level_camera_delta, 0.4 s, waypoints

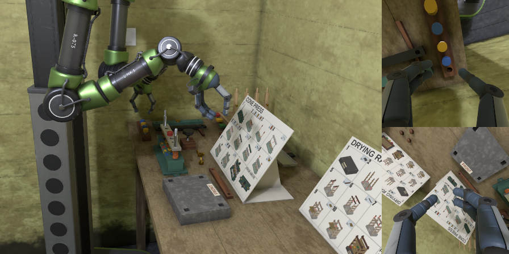R 100 366 1090, 42 91 3, -82 37 44, 29, tips 0 -24 146, 12 23 146, -12 23 146. L -208 593 1754, 1 100 0, -99 1 11, 50, tips 0 34 145, 12 -33 147, -12 -33 146. Base. Camera 700, 2 36 93, 100 -5 0

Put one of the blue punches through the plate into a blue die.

R500500500500500500501t500501500i500499500m500499499 L498508500500499500500t500500500i500499500m500500500 B500500500
